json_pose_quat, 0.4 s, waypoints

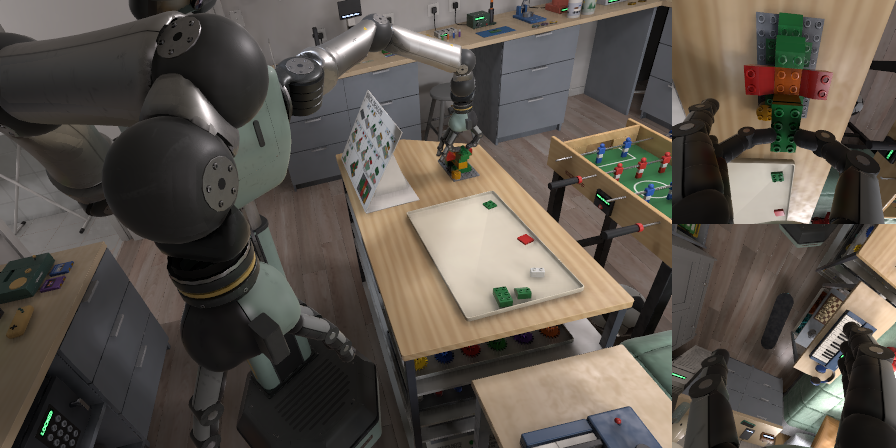R 631 -263 1284, 0 0 -100, 0 100 0, 126, tips 0 -75 145, 23 74 147, 0 74 147, -23 74 147. L 160 792 900, 1 1 -100, 56 83 2, 17, tips 0 20 129, 23 -79 144, 0 -15 130, -23 -87 141. Base. Camera 870 -324 1631, -65 47 -60, 68 71 -17
{"right": {"position": [0.631, -0.263, 1.284], "rotation": [0.001, 0.000, 1.000, 0.000], "gripper": 0.126, "thumb": [0.000, -0.075, 0.145], "index": [0.023, 0.074, 0.147], "middle": [0.000, 0.074, 0.147], "ring": [-0.023, 0.074, 0.147]}, "left": {"position": [0.160, 0.792, 0.900], "rotation": [0.004, 0.295, 0.956, 0.008], "gripper": 0.017, "thumb": [0.000, 0.020, 0.129], "index": [0.023, -0.079, 0.144], "middle": [0.000, -0.015, 0.130], "ring": [-0.023, -0.087, 0.141]}, "base": [0.000, 0.000, 0.000]}

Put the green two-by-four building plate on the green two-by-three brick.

{"right": {"position": [0.631, -0.262, 1.284]}, "left": {"position": [0.159, 0.793, 0.888], "rotation": [0.004, 0.295, 0.955, 0.007], "gripper": 0.002, "thumb": [0.000, 0.014, 0.126], "middle": [0.000, -0.008, 0.126], "ring": [-0.023, -0.087, 0.142]}}
